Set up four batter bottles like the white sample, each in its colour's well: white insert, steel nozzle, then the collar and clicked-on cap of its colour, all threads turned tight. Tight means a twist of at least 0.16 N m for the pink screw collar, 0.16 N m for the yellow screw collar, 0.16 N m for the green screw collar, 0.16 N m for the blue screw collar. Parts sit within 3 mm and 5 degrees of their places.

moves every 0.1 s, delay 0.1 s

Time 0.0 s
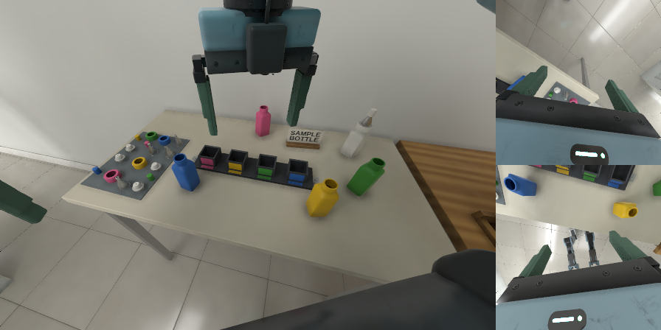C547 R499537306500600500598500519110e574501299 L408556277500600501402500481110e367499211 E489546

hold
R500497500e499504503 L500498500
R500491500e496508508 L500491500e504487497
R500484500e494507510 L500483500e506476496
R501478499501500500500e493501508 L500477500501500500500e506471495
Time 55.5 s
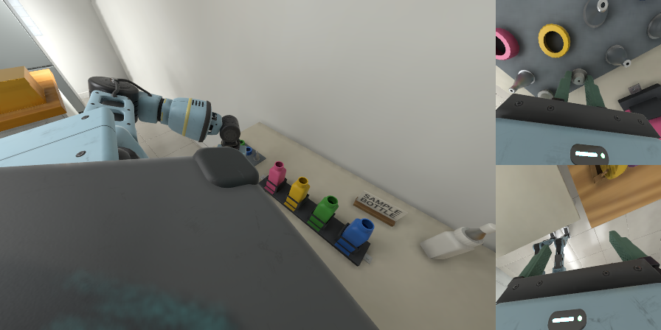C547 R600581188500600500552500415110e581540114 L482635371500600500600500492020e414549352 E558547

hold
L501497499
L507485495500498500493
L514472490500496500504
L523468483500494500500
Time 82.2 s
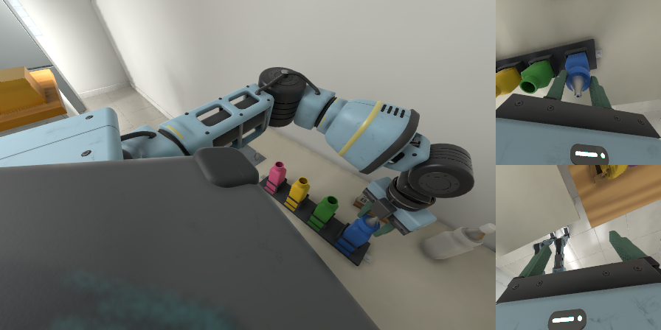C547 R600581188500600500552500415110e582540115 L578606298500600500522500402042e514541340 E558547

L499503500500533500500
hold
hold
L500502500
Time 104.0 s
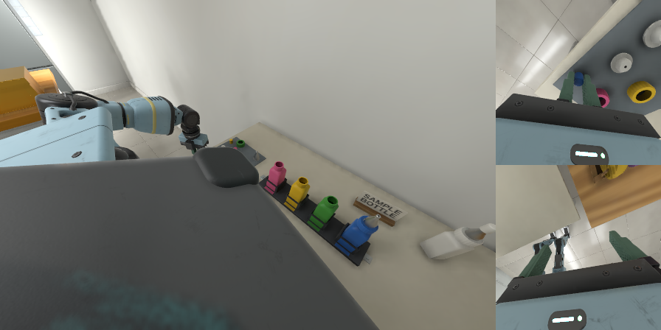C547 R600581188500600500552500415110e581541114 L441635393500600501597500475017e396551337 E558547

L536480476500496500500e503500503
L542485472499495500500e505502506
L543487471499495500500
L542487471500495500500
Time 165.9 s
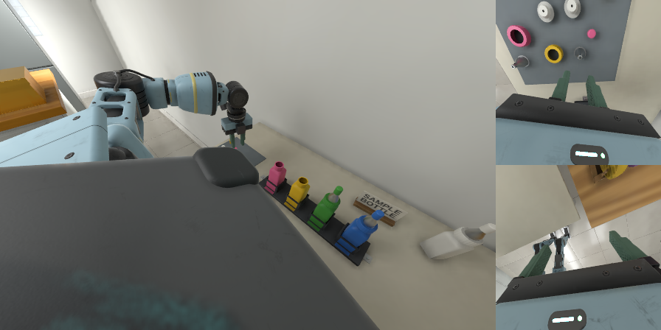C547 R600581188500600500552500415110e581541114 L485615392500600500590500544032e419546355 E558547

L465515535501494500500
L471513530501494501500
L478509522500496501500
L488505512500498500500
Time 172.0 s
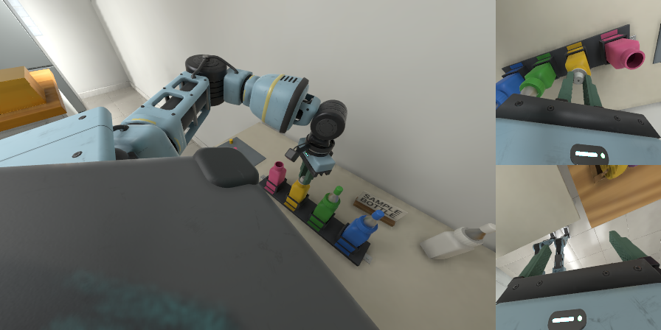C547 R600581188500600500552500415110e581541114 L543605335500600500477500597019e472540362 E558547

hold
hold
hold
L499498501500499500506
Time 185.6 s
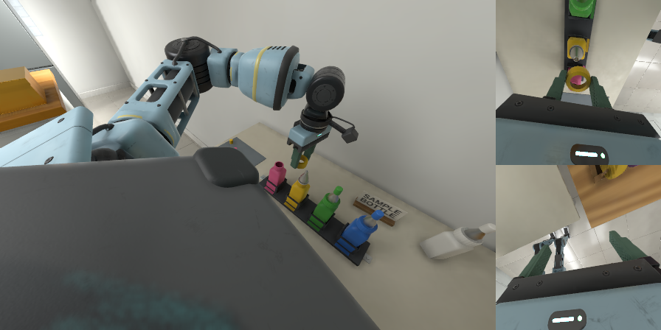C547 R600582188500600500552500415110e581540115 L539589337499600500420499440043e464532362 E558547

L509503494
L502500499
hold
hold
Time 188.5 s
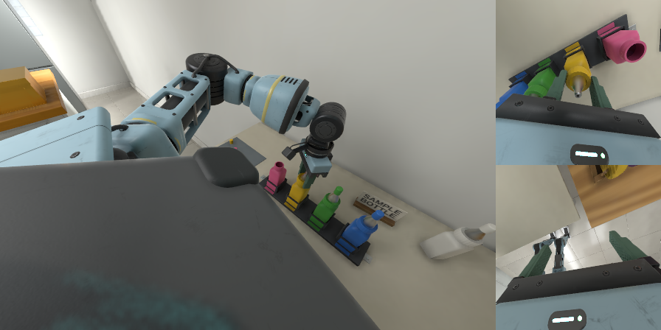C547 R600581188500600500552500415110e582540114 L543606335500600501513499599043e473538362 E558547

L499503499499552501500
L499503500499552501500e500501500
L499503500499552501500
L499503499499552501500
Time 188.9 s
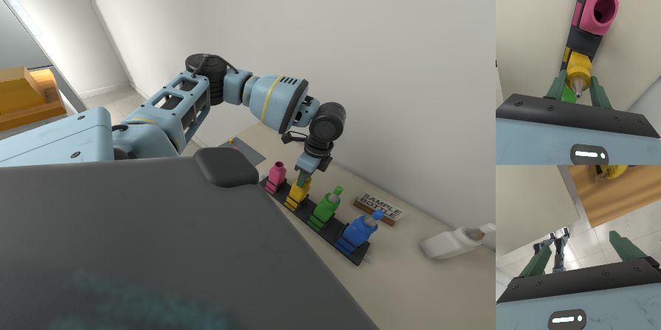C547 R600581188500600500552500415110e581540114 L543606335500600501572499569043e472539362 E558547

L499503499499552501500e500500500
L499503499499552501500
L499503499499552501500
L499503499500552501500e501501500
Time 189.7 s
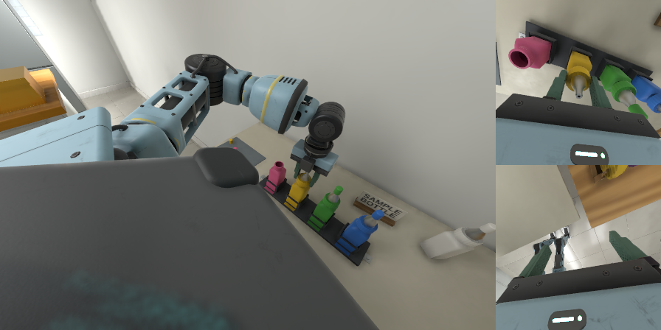C547 R600581188500600500552500415110e581540114 L543606335501600500570500429043e472540362 E558547

L499502499500552501500
L499502499500549501500
L499502500500531501500e500499500
hold
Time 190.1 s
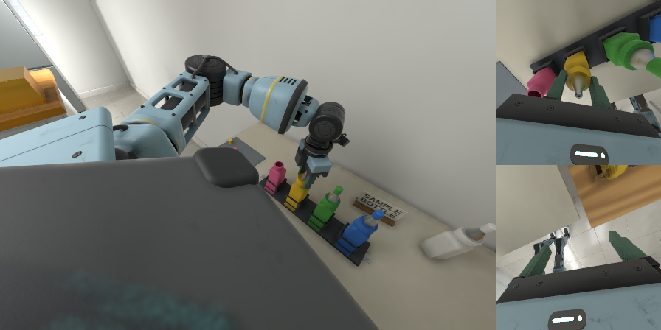C547 R600581188500600500552500415110e581540114 L543606335501600500502500400043e472540362 E558547

L499502500
hold
L499502500500497501510
L499502500500477500509
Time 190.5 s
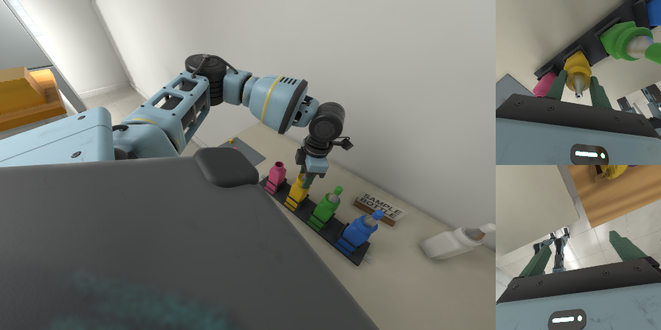C547 R600581188500600500552500415110e581540114 L543606335501600500492500400043e472540362 E558547

L499502500501456500500
L500500500501447500500e500497500
L500499500500445500500
L500499500500445500500
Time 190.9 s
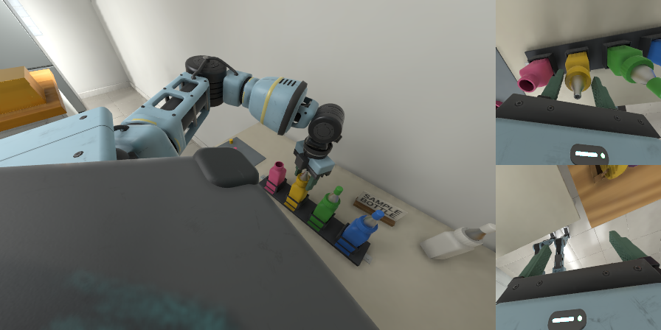C547 R600581188500600500552500415110e581540114 L543607335500600500545500411053e472540362 E558547

L500500500500445500500e500499500
L500500500501445500500
L500500500501445500500
L500500500500445500500e500498500
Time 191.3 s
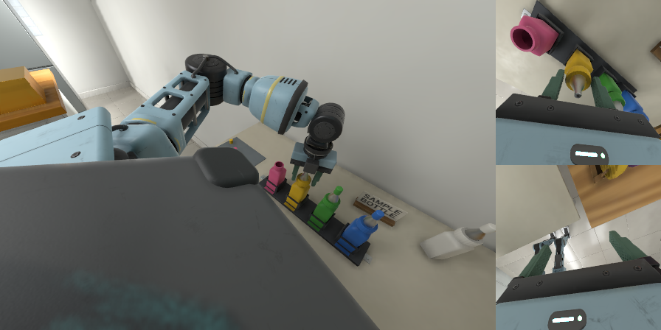C547 R600581188500600500552500415110e581540114 L543607335500600500596500473052e472539362 E558547

L500500500500445500500
L500499500501445500500
L500500500501445500500e500498500
L500500500500445499500
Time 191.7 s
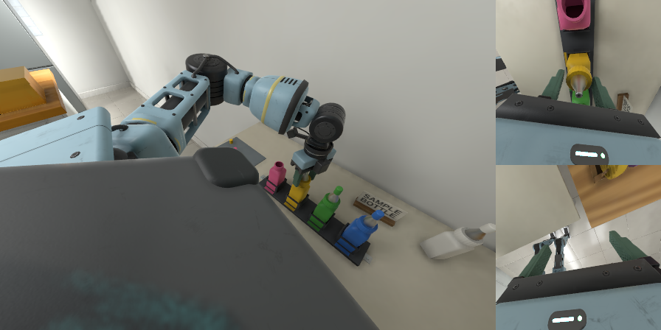C547 R600581188500600500552500415110e581540114 L543607335500600501579500562052e473539362 E558547

L500500500500444499500
L499500500500445500500e500499500
L500500500501445500500
L501499500501445500500
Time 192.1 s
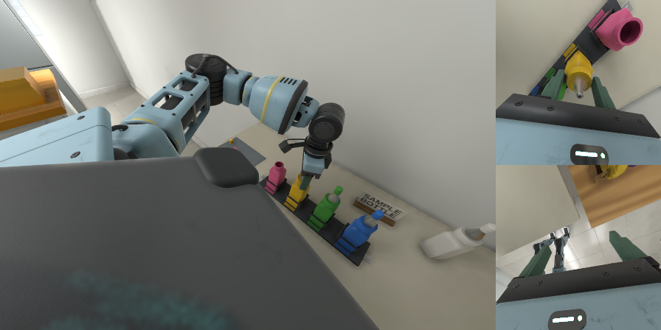C547 R600581188500600500552500415110e581540114 L543607335500600500517500599052e472539362 E558546

L500500500500445500500e499497500
L500500500500445500500
L500500500500445500500
L499501500500445500500e500500500
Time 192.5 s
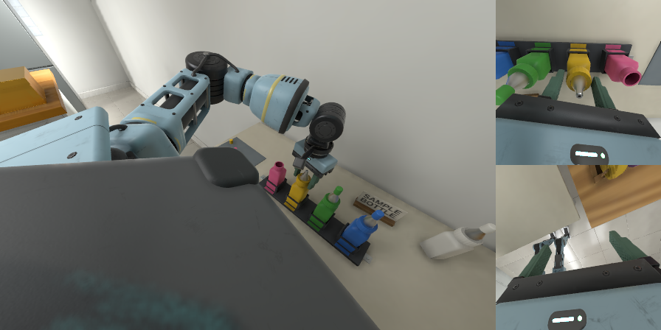C547 R600581188500600500552500415110e581540114 L543606335500600500438500579052e473538362 E558547

L500499500501445499500
L500499500501445499500
L500500500500452500484e500499500
L500501500500490500500
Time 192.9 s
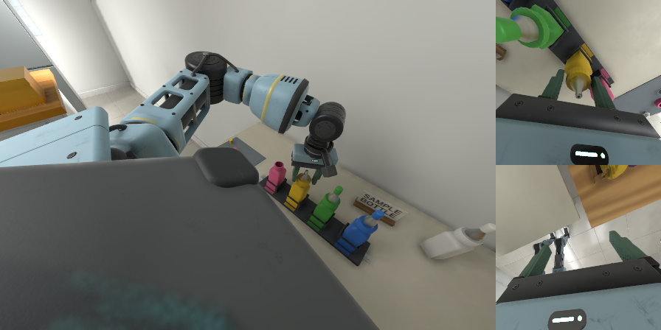C547 R600581188500600500552500415110e581540114 L543606335500600500400500508052e472538362 E558547

L500500500500532500500
L500501500499551500500e500500500
L500501500499555500500
L500501500500555500500
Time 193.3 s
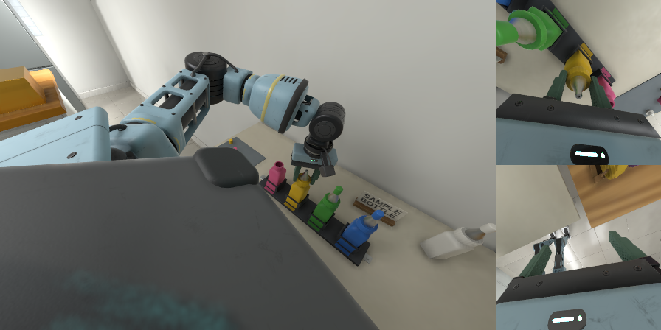C547 R600581188500600500552500415110e581540114 L543606335500600500405500532043e472538362 E558547

L500501499500555500490e500500500
L500501500499555501500
L500501500499555501500
L500501499499554501500e500501500
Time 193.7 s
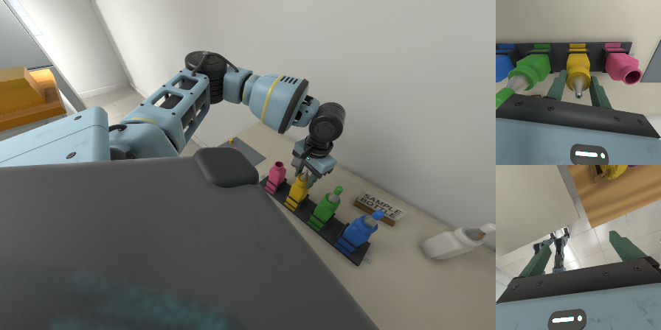C547 R600581188500600500552500415110e581540114 L543606335500600501469499595042e472539362 E558547

L500501499499555501500
L500501499499555501500
L500501499499555501500e498500501
L499501499499554501500
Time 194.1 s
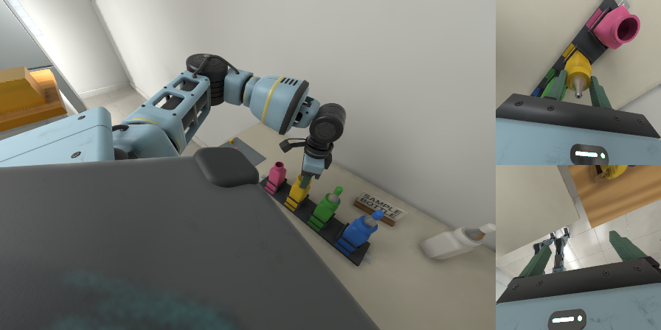C547 R600582188500600500552500415110e581540114 L543607335500600501540499592042e473540362 E558547

L499501499499555501500
L499501499499555501500e500500500
L499501499499555501500
L499501499499555502500
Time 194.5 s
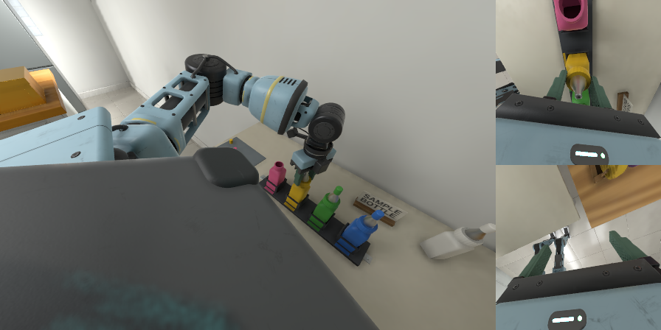C547 R600581188500600500552500415110e581540114 L543606335501600501597499523042e472539362 E558547

L499502499499555502500e500499500
L499502499499554501500
L499502499499555501500
L499502500500555501500
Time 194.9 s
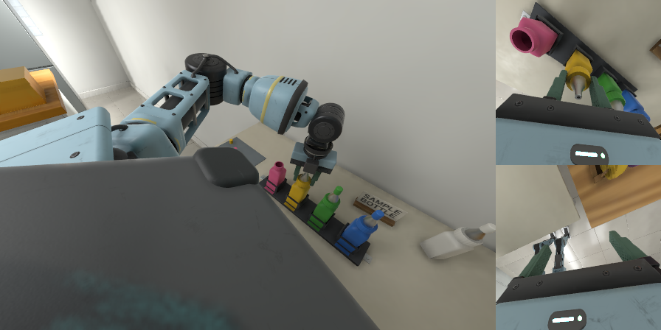C547 R600581188500600500552500415110e581540114 L543607335501600500588499453042e472539362 E558546

L499502500500554501500e500498500
L499502500500554501500
L499502500500551501500
L499502500500532501500
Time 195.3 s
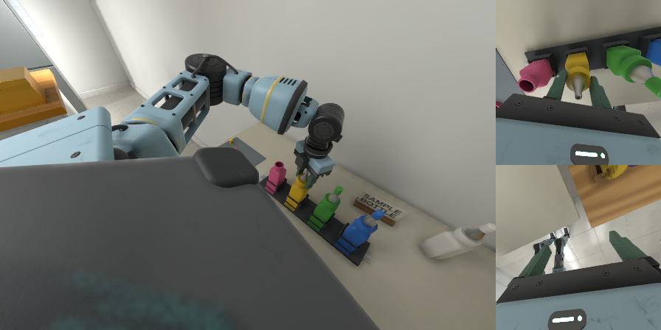C547 R600581188500600500552500415110e581540115 L543607335501600500525500403042e472539362 E558547

L499502500500511501500
hold
hold
L499502501500477500510
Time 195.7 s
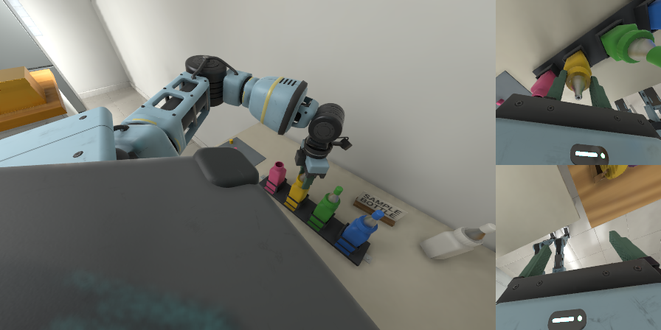C547 R600581188500600500552500415110e581540114 L543607335501600500497500400042e472540362 E558547

L499502501500454500500e500499500
L500501500500445500500
L501499500501444500500
L500499500501444500500e500498500
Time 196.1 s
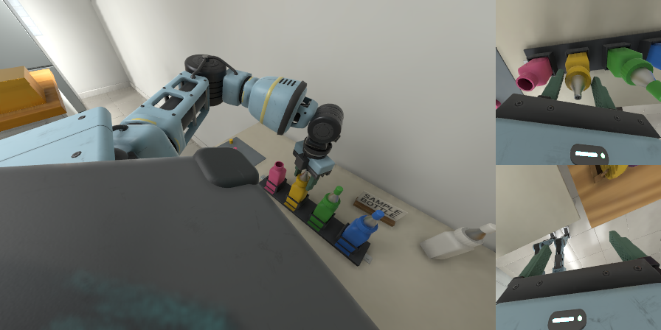C547 R600581188500600500552500415110e581540114 L543607335501600500558499418052e472540362 E558547

L500499500500445500500
L500499500500445500500e500498500
L500501500500445500500
L500500500500445500500e500499500
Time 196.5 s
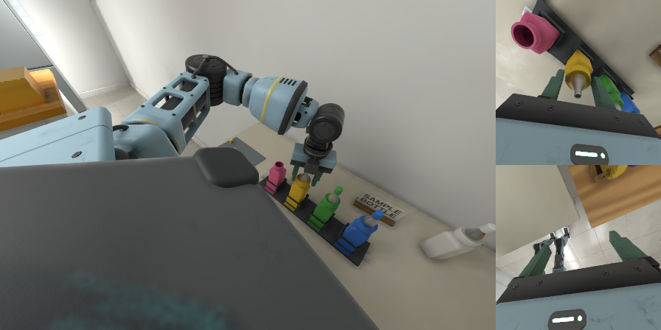C547 R600581188500600500552500415110e581540114 L543607335500600500598500478052e472540362 E558547

L500500500501445500500
L500500500501445500500e500498500
L500500500500445500500
L500499500500445500500
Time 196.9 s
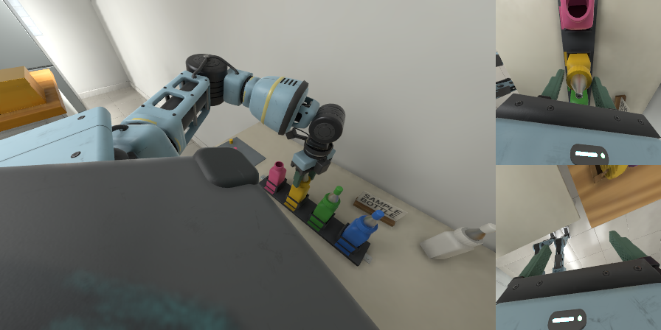C547 R600581188500600500552500415110e581540114 L543607335500600501582500557052e473539362 E558547

L500500500501445500500e500498500
L500500500501445499500
L500500500500445499500e499498500
L500500501500444500500
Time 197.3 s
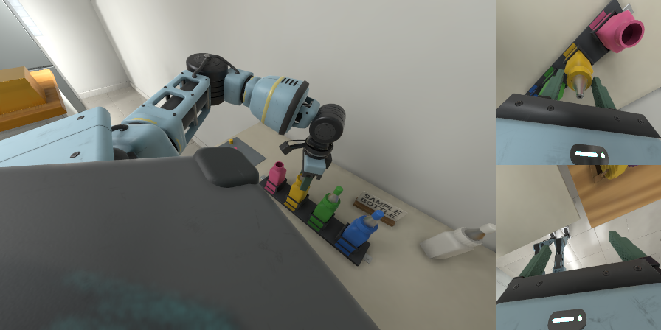C547 R600582188500600500552500415110e581540114 L543607335500600501502499600052e473539362 E558547

L500499501500445500500
L500500500500445500500e500498500
L500500500501445500500
L500499499501445500500
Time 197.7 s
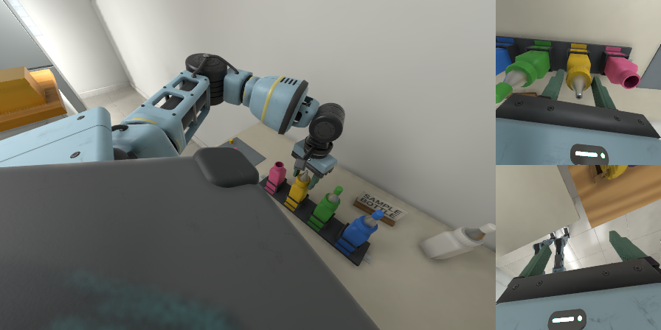C547 R600581188500600500552500415110e581540114 L543607335500600500435500576052e472539362 E558546

L500500499500445499500e499499500
L500500500500445499500
L500500500500452500484
L500501500500491500500
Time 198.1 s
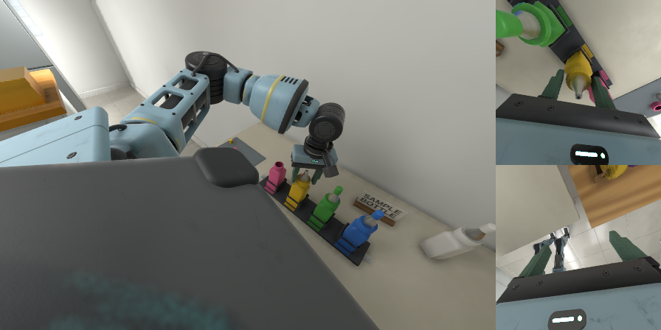C547 R600581188500600500552500415110e581540114 L543607335500600500400500502052e472538362 E558547

L500500500500533500500e500498500
L499500500500552500500
L500500500500555500492
L500501500500555501500e501500500
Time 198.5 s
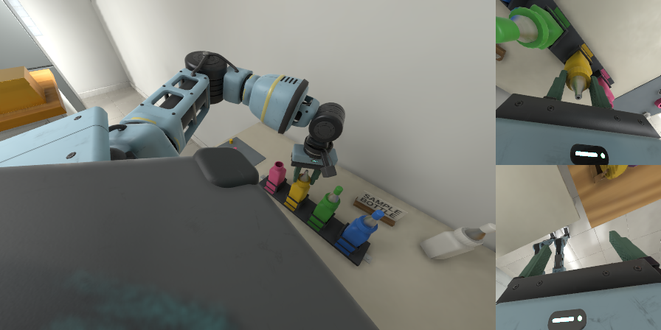C547 R600581188500600500552500415110e581540114 L543607334500600500404500528042e472538362 E558547

L500501500499555501500
L500501500499555501500
L500501500499555500500e499499500
L500501500499556500500
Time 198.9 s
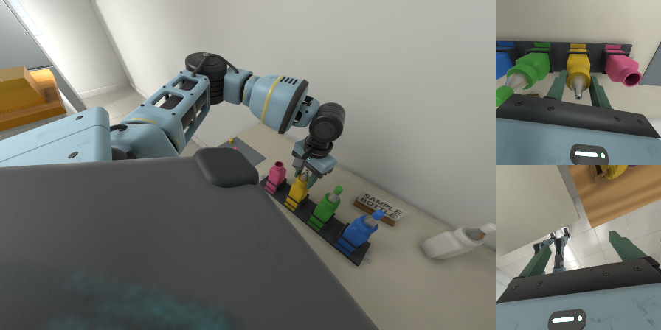C547 R600581188500600500552500415110e581540114 L543607335500600500456499590042e472539362 E558547

L500501499499556501500
L500501499499555501500
L500501499499555501500e500498500
L500501499499555501500
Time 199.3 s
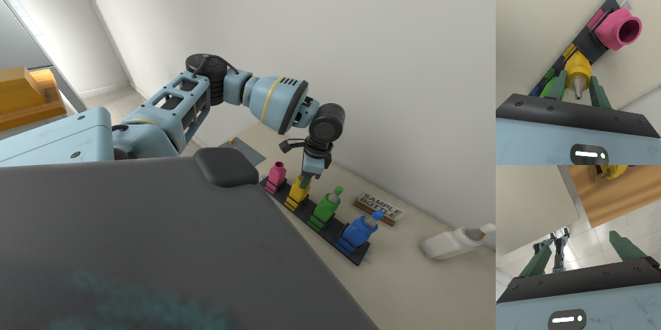C547 R600581188500600500552500415110e581540114 L543607335500600501538499593042e472540362 E558547

L500501499499555501500
L499501499499555501500
L499501499499555501500e500500500
L499501499499555501500
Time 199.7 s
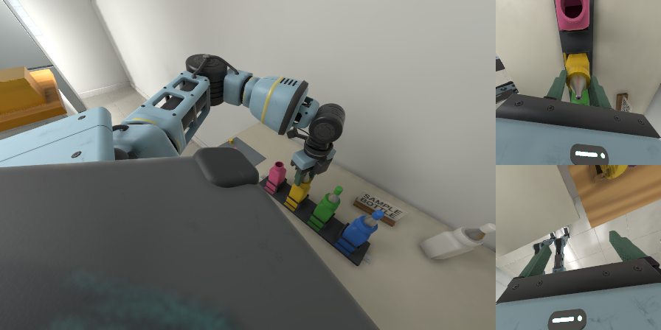C547 R600581188500600500552500415110e581540114 L543607335501600501594499535042e472540362 E558547

L499501499499556501500
L499502499499556501500e500500500
L499502499499555501500
L499502499499555501500
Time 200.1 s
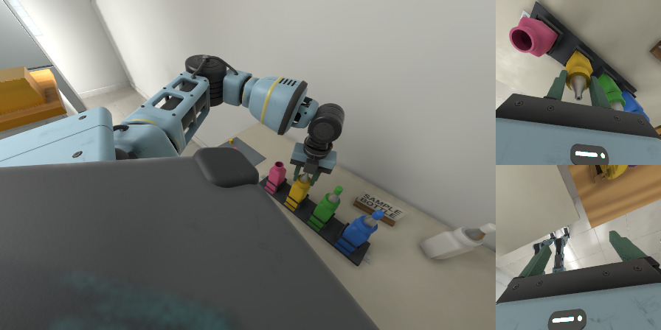C547 R600581188500600500552500415110e581540114 L543607335501600500588499453042e472540362 E558547

L499502499500555501500e501500500
L499502500500555501500
L499502500500552501500
L499502500500532501500
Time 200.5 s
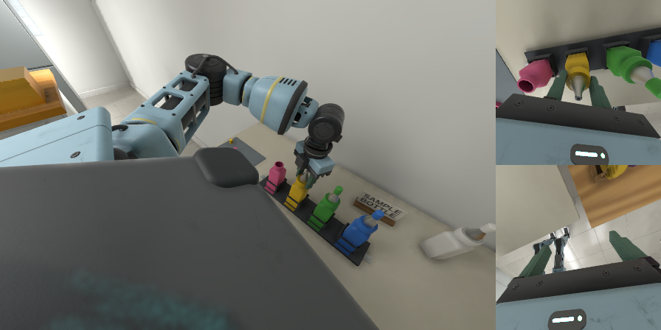C547 R600581188500600500552500415110e581540114 L543607335501600500526500403042e472540362 E558547

L499502500500511501500
L499502500500502501500
hold
hold
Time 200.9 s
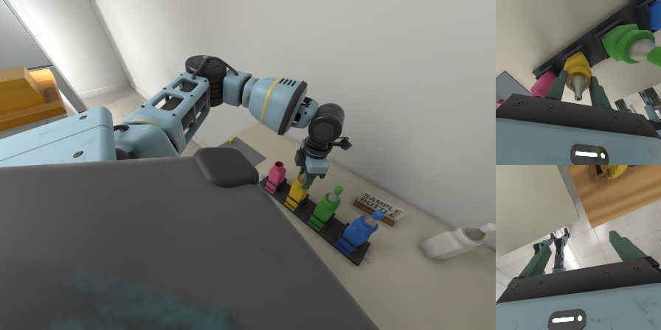C547 R600581188500600500552500415110e581540114 L543607335501600500496500400042e472540362 E558547

L499501500500476501510e500497500
L499501500500453500500
L500501501500445500500
L500500501500445500500e500499500
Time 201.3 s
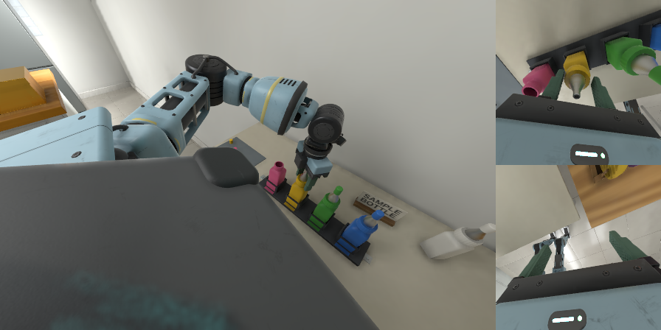C547 R600581188500600500552500415110e581540114 L543607334501600500530500405052e472540362 E558547

L500499500501445500500
L500499500501445500500
L500500500500444500500e500499500
L500500500500444500500
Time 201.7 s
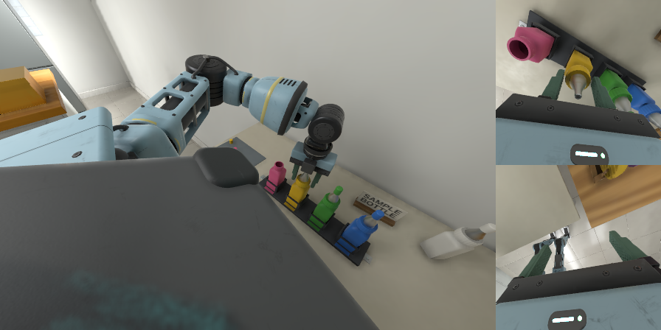C547 R600581188500600500552500415110e581540114 L543607335501600500591500458052e472540362 E558547

L500500500500445500500e500498500
L500500500501445500500
L500500500501445500500
L500500500500445500500e500499500
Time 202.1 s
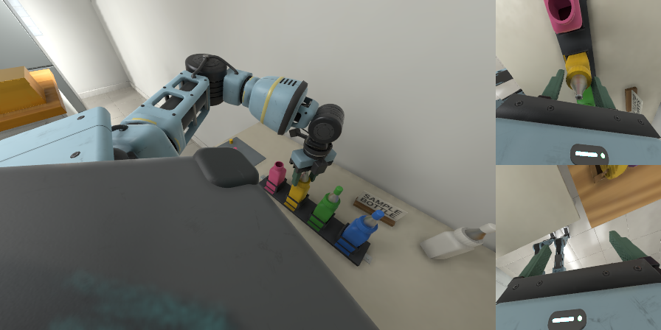C547 R600581188500600500552500415110e581540114 L543607335500600500592500540052e472539362 E558547

L500500500500445500500
L500499500501445500500e500498500
L500500500501445500500
L500500500500445499500e499498500
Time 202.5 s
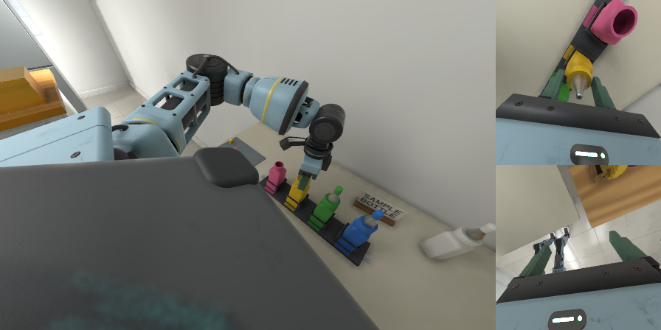C547 R600581188500600500552500415110e581540114 L543607335499600500532500595052e473539362 E558547

L500500500500445499500
L500499500500445500500
L500500500500445500500e500499500
L500500500501445500500
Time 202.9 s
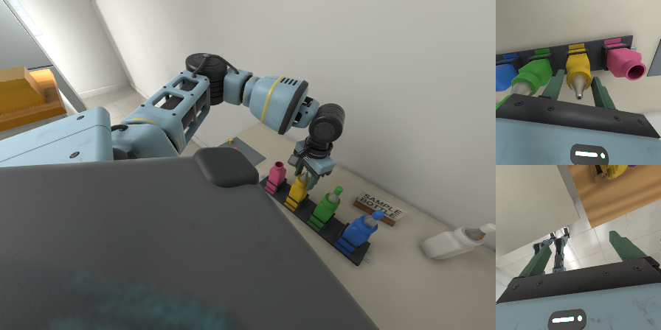C547 R600581188500600500552500415110e581540114 L543607335500600500452500588052e473539362 E558547

L500500500501445500500
L500500500500452500484e500499500
L500500500500490500500
L500500500500531500500
